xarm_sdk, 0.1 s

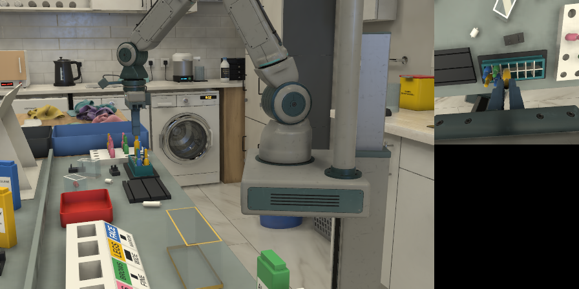R 496 -39 133, 0 -1 -100, 40 -92 1, 7. Base. Camera 110 1258 381, 11 -97 -21, -99 -11 -1
arm.set_servo_cartesian([495.7, -38.6, 132.7, 179.7, 0.1, 23.7])
arm.set_gripper_position(58)
base.move(0.0, 0.0, 0.0)

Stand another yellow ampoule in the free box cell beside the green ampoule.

arm.set_servo_cartesian([494.2, -34.9, 118.8, 179.6, -0.1, 23.7])
arm.set_gripper_position(48)
